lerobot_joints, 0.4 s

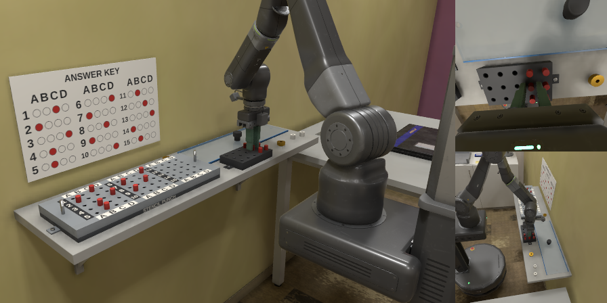R joints 16 42 96 0 41 -15, 480 -186 41, 0 0 -100, -1 -100 0, 21. Torso joints 487. Base. Camera -270 814 498, 61 -71 -36, -76 -65 1
{"j1.pos": 15.7, "j2.pos": 42.4, "j3.pos": 96.3, "j4.pos": 0.1, "j5.pos": 41.3, "j6.pos": -15.4, "grip.pos": 20, "t1.pos": 487.1, "forward.pos": 0.0, "left.pos": 0.0, "turn_left.pos": 0.0}

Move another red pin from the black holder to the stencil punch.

{"j1.pos": 15.7, "j2.pos": 42.4, "j3.pos": 96.3, "j4.pos": 0.1, "j5.pos": 41.3, "j6.pos": -15.4, "grip.pos": 6, "t1.pos": 487.1, "forward.pos": 0.0, "left.pos": 0.0, "turn_left.pos": 0.0}
